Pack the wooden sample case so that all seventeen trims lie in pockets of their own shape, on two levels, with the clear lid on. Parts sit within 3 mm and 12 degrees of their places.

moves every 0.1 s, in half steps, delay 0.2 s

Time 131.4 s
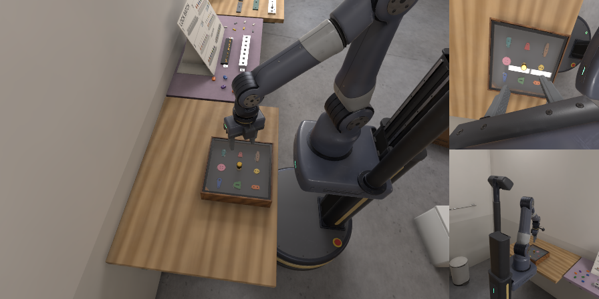C555 R514670372499600500594501535060e578559387

hold
hold
hold
hold
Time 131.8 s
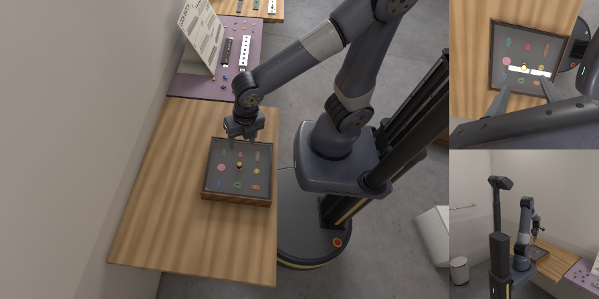C555 R513670372499600500594501535060e578559387

hold
hold
hold
hold
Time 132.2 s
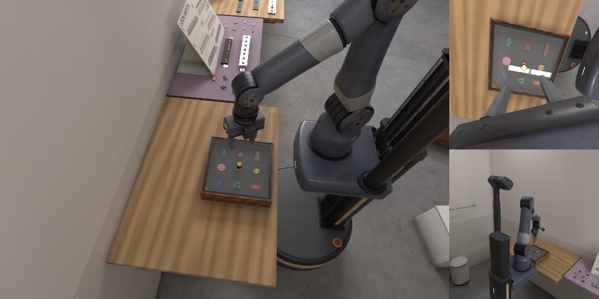C555 R513670372499600500594501535060e578559387

done
